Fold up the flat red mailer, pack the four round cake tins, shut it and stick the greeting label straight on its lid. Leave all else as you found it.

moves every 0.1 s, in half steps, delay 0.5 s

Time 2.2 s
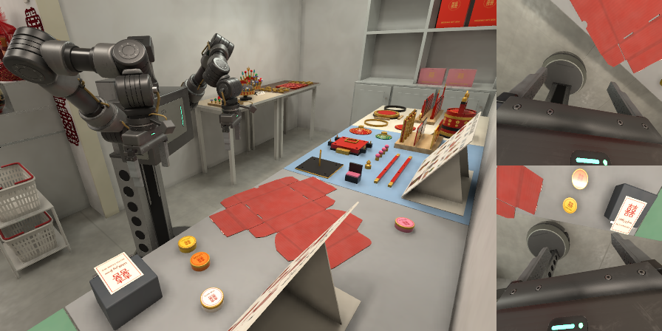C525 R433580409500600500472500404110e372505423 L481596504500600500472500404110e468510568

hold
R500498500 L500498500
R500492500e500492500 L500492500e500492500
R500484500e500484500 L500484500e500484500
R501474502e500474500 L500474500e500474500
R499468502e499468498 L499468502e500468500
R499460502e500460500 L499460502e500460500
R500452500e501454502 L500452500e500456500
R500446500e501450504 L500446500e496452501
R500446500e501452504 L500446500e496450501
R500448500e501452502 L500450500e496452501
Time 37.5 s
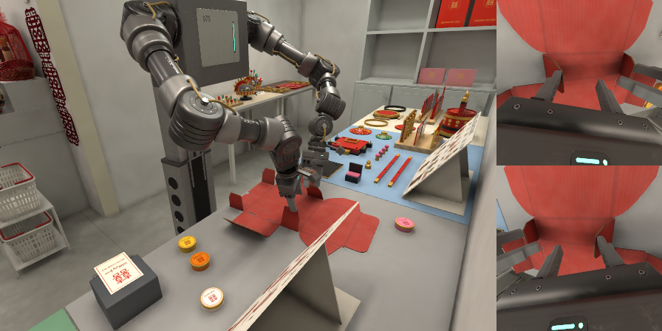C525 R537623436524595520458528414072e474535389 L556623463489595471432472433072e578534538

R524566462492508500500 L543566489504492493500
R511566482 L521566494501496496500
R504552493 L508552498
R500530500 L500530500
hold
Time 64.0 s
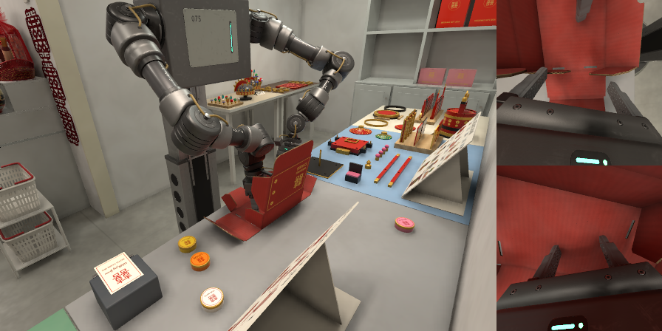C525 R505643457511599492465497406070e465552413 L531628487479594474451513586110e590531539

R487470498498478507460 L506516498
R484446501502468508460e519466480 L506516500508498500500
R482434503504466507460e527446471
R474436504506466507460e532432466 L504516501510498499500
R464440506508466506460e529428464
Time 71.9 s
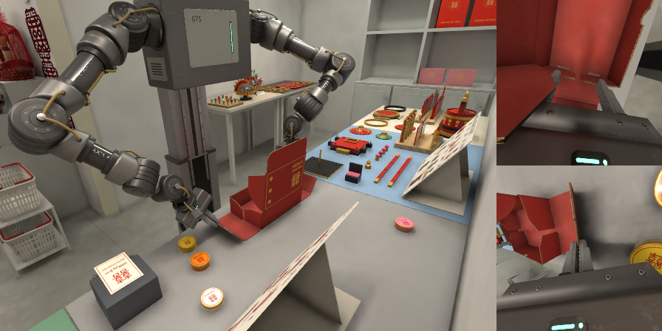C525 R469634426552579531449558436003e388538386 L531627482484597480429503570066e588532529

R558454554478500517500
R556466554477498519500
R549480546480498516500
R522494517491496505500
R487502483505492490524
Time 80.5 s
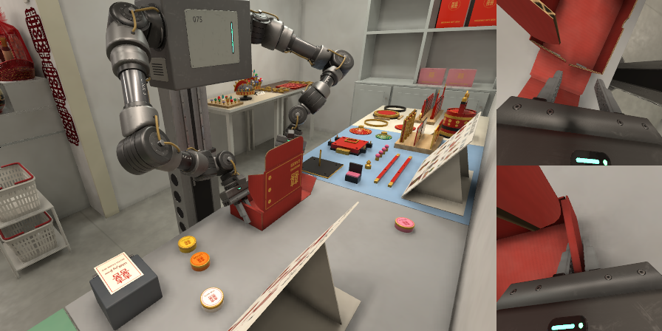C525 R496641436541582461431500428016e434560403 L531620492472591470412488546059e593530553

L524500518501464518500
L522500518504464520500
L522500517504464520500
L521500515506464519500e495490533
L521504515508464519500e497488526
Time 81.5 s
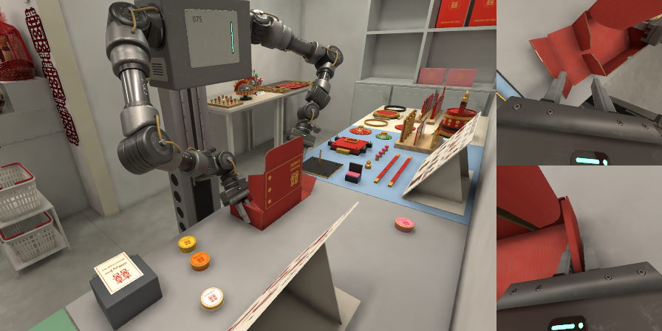C525 R496641436542582460431500428016e434560403 L542618502468582453411457485046e591526581

L521530515506472515500
L520544513503478512500
L515554510502488508500
L505554503501496502490
L486546481
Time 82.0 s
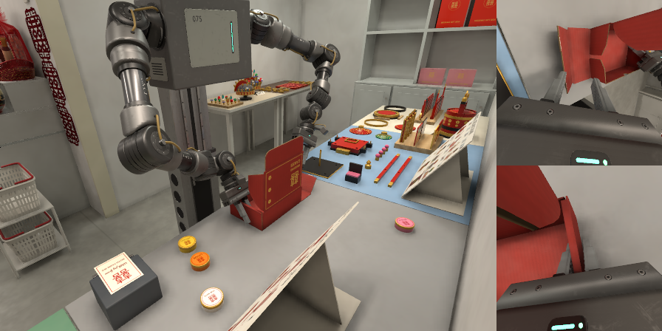C525 R496641436542582460431500428016e434560403 L547620506470580449428445457046e589525587

L469536465
L473520471
L490508486502498499500
hold
L502500499500500500464
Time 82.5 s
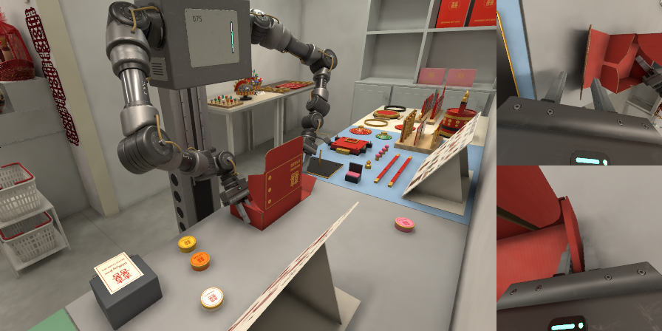C525 R496641436542582460431500428016e434560403 L549632508470579447436442449036e586532586

hold
L499502498
hold
hold
hold
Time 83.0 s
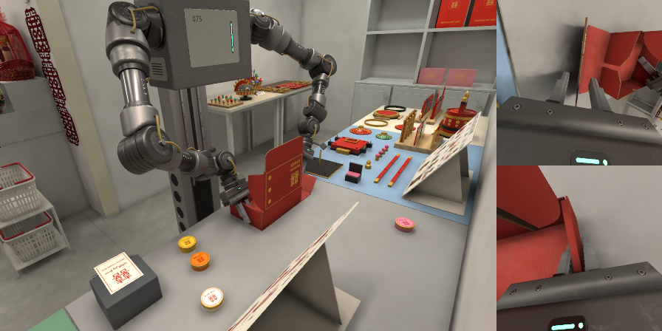C525 R496641436542582460431500428016e434560403 L546635504471580447436443449035e585536582

L502498499e507494494
L496470495501502496500
L490440486504502493500
L475426472511502486500
L463430459515502481500
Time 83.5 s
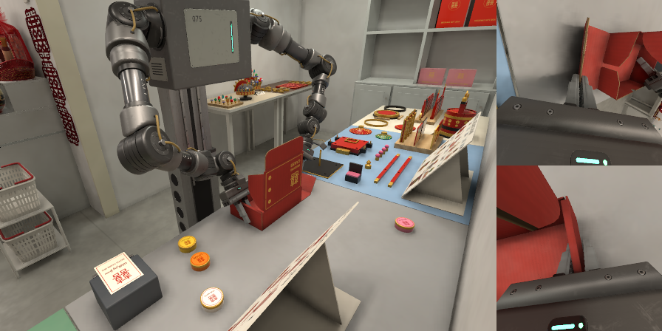C525 R496641436542582460431500428016e434560403 L546634504470579447437442448003e585536582

L451442448519500480500
L446456445521500479500
R503516495 L446468445521502479500e509504320
L454480449515502481500
L481496478504504493500
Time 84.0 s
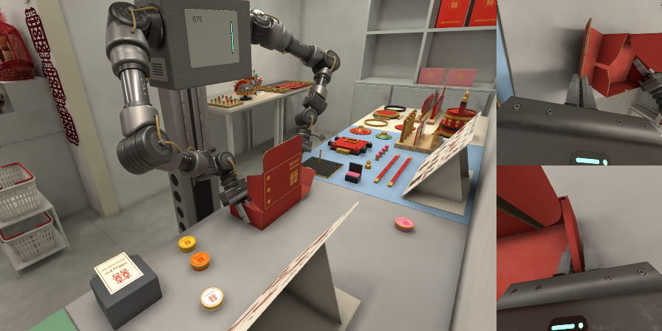C525 R496641436542582460431500428016e434560403 L542622500479586454435453441003e589531577

L514506513489508505524
L543498546481508514500
L553486559478510517516
L559486560478508517500
L561504557480506516486
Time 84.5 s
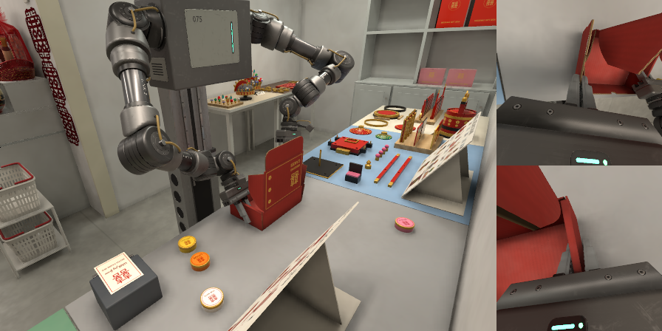C525 R496641436542582461431501428016e434560403 L533614490493595468432472432002e592531544

L550532548482506516500
L534554532482506516500
L507570504485504513500e486530502
L485566477490502509514
L469540459
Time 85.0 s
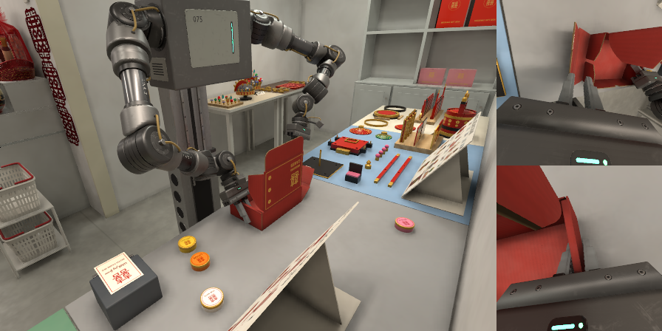C525 R496641436542582460431501428016e434560403 L545613503479587455433454442012e591524582

L462510455501498498527
L462486455508498491500
L460478456513496488516
L464480454513496488500
L464488454511498488507
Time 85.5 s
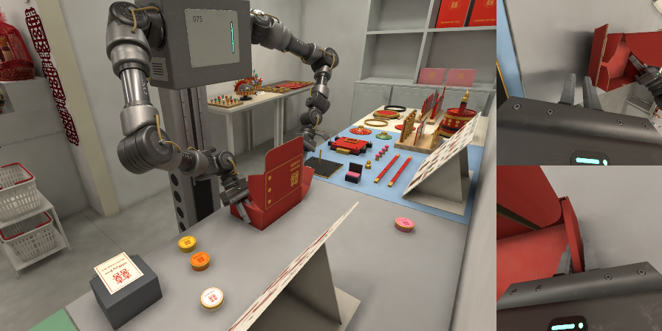C525 R496641436541582461431500428016e434560403 L546627503469579447437441450026e588531584

L468496455507498488500e500522429
L474500454503496482500
L475510451501496477500
L481516451502494470500
L492514465502494479500
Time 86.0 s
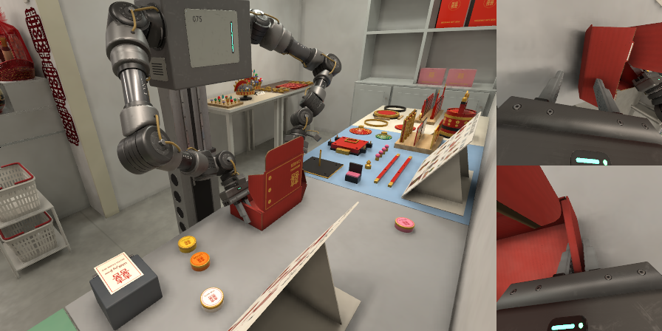C525 R496641436541582460431500428016e434560403 L537623493478585453433451444062e588536571

L499508484501496489497
hold
hold
hold
hold
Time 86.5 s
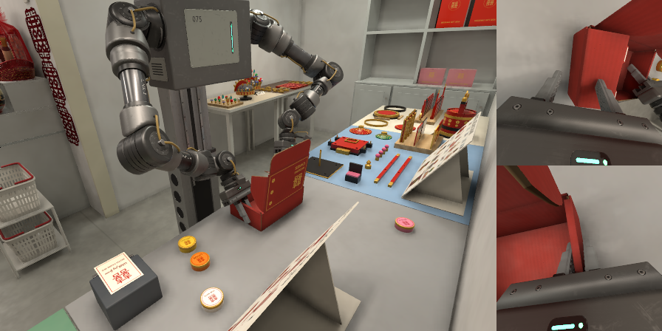C525 R496641436542582461431501428016e434560403 L531624483496589454427465441062e585544556

hold
L503516482498500486485
L504528465496500472483
L506530463497498468500e466542462
L507524473498494471500e472530462
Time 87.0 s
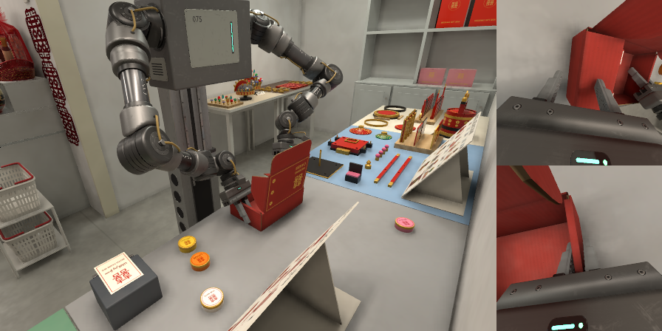C525 R496641436541582460431500428016e434560403 L532624483497588454427466440059e585544555

L508522479496492474500
L508524485497492476497
L511532488500490473500
L515540494504486472500
L516542497507486475500
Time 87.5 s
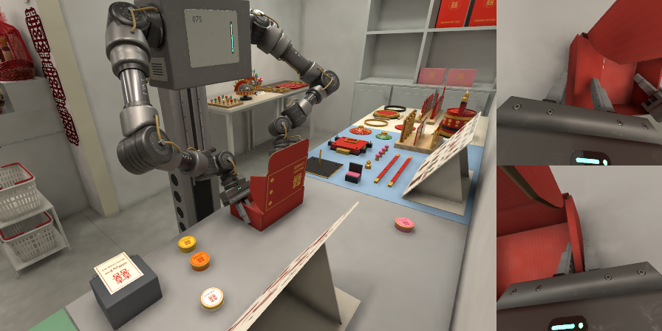C525 R496641436541582460430500428016e434560403 L532628477514586451423478440042e579551549

L510532499509488483489
L504524505511490488500
L507520508508492491491
L509514510
L511510509502500499490
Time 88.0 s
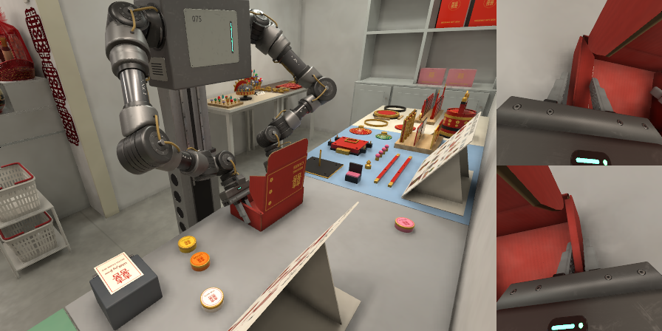C525 R496641436541582460430500428016e434560403 L534636474536581454426495433040e572555533

L511510507501502502493
L510510505
L510518505500500500500
L507526504
L507530504
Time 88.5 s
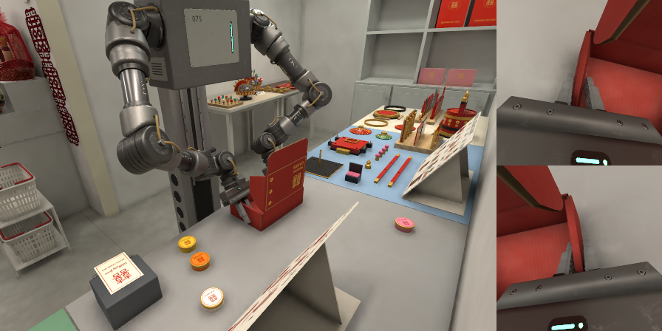C525 R496641436541582460431500428016e434560403 L535639476542581459429501429015e569558532

L507532504499502498486
hold
hold
hold
hold
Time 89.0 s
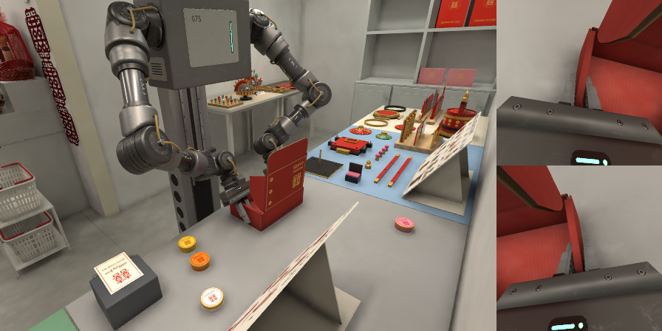C525 R496641436542582460430500428016e434560403 L535640476540582459429500429014e568559535

hold
L506530500
L506532500496500495509
hold
L506532500496500495510
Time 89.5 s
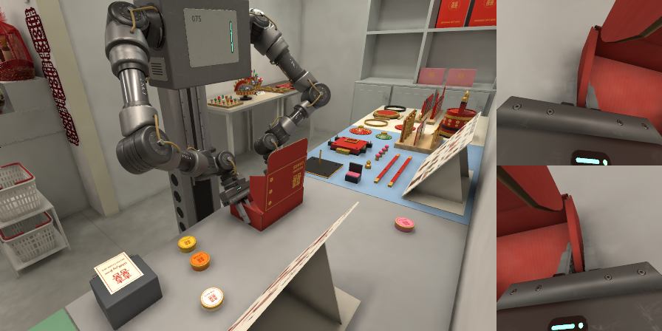C525 R496641436542582460430501428016e434560403 L535641476540582459429500429009e569559537

L506532500498500494507
L506530498496500495500
hold
L508530498
hold
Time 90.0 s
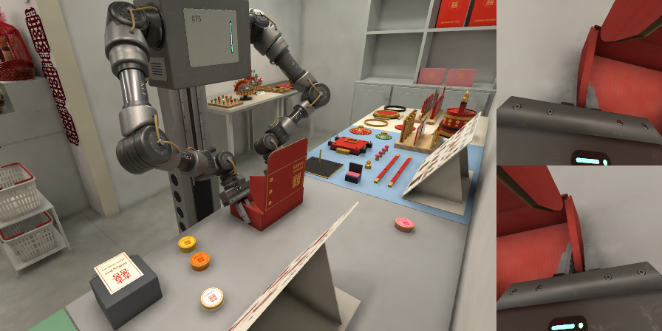C525 R496641436542582460430500428016e434560403 L535641476539583460429500430019e568560538

L508528498
L508524498
R503514497495500497492 L508518498495500491492
R499504498495502497500 L508506498
R498494501496506495500 L508498498494500493500
R498492501 L508494498494500493497
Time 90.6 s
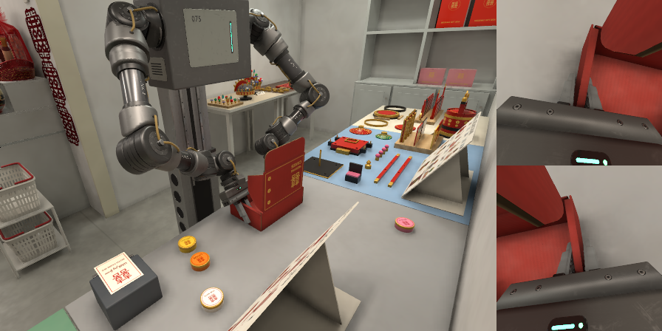C525 R496641436542582460430500428016e434560403 L535641476538583460429499430016e568560540

R503496497 L510496493
R519498480 L522500477
R537500462500498500497 L540502459
R554500444 L558502441
R563500438 L566502435
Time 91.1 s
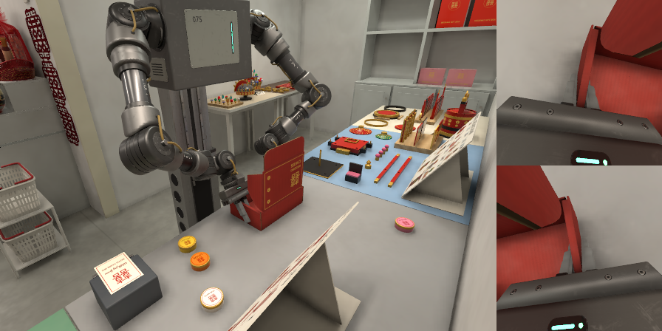C525 R496640436541581458428500430009e437559403 L535641476539582459428500430009e569559536

R558500443 L562502440e492510507
R547498453e495506506 L550502452e494504493
R532498466 L536502466e497502488
R522500477 L527502478e497500490
R516500483 L520502484e497500490
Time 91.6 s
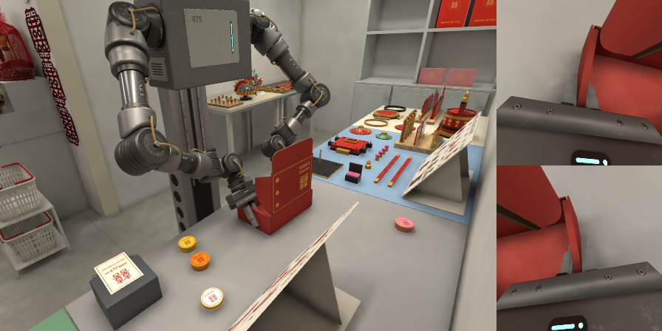C525 R505640426542580457428500430009e430562404 L545640466540581458428500431009e568561542

R511498488500500500509 L517502489499496498509
R507498494 L510502493
L506502498
hold
R498498501502498499534 L498500501500500500534
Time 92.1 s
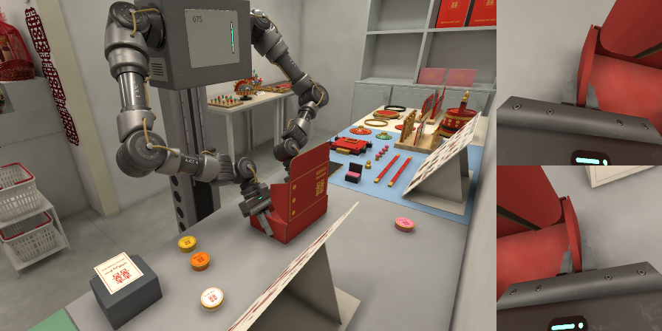C525 R514640417541580457429500430009e430563405 L553640457540582458428500431009e567562541

R495480506506488498500 L493482504497510505500
R493460511510478497500 L488460508497522509500
R489444512513472496500 L487442512495530512500
R484440509513470496500 L490438515498530513500e539468549
R477444499514468498500e447470463 L502444522500530515500e542462544
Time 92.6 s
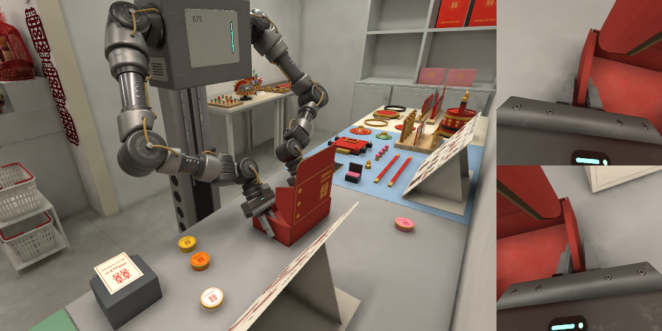C525 R515639417541581458429500430032e430563405 L555640456541582459428500430032e567562541

R473452487515470502500e458462458 L514452527503530516500e544456537
R469466472517472509500 L528466531507528517500e544452529
R464478463517474514500 L537478535513526517500
R462490457518474518500 L544490537518526518500
R462496455518474518500 L544496537518526518500
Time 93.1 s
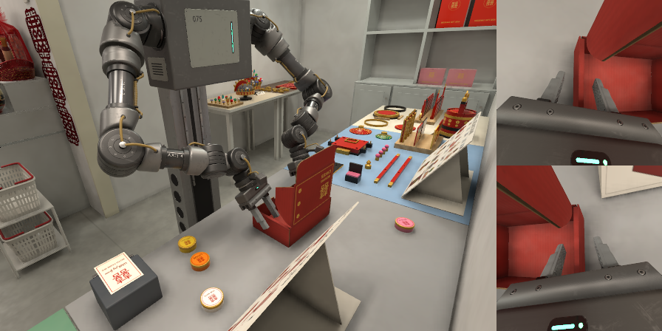C525 R511626419551583477447509416052e417558398 L553627460522584450415491448052e575556552

R467496458517478516500 L541496532515522516500
R473498466514482513500 L535498527514518513500
R486498481 L519498515509510508500
R494500493503496503500
hold
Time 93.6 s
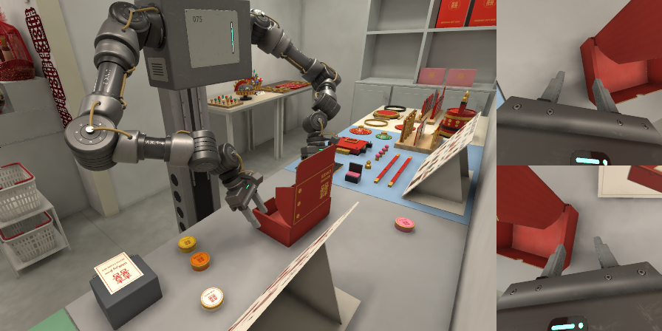C525 R502621410545589500466517408052e412547388 L562622468498590456407482468052e585544557

R500500500 L500500500
hold
hold
hold
L498502501
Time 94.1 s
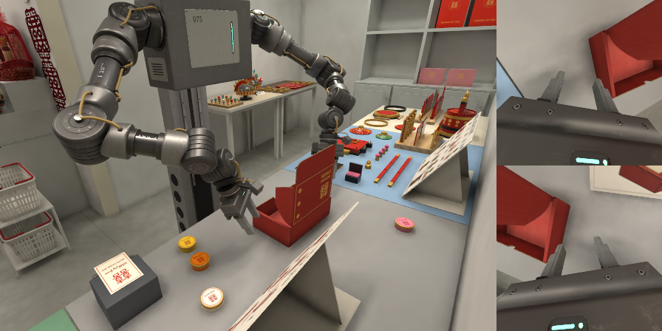C525 R499621405539592510473522406052e412543385 L566622472489592463406478474052e587540556

R499500502
hold
hold
hold
B501500500
B508500500
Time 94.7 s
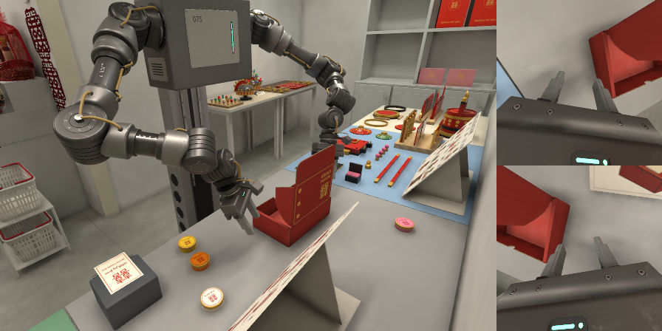C525 R499621405539592510473522406052e412543385 L566622472489592463406478474052e587540556

B519500500
B524500500
B518500500
hold
hold
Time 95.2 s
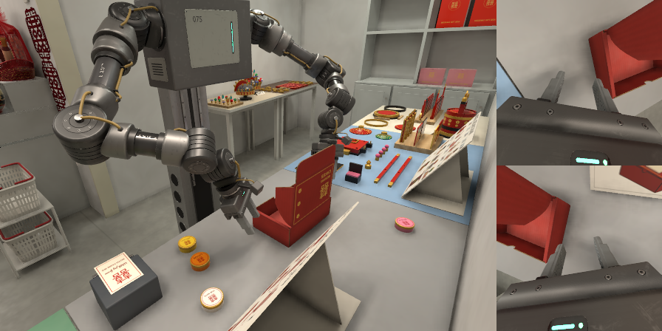C525 R499620405539592510473522406052e413543384 L567622472489592462406479474052e588540555

R488492510498500499500
hold
hold
hold
R505504496
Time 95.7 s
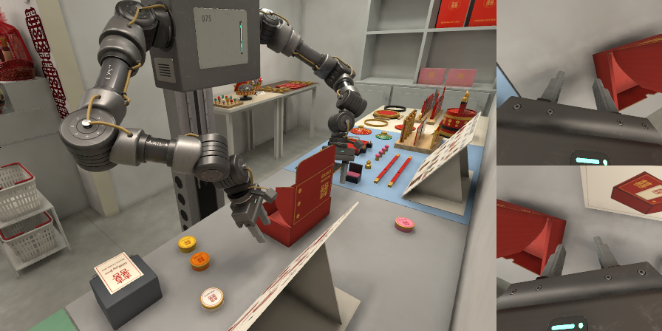C525 R505621399538592510473522406052e418543379 L573623465489592463406478474052e593540550

hold
L495496504
hold
hold
R483490478499502502532 L503474503501500498532
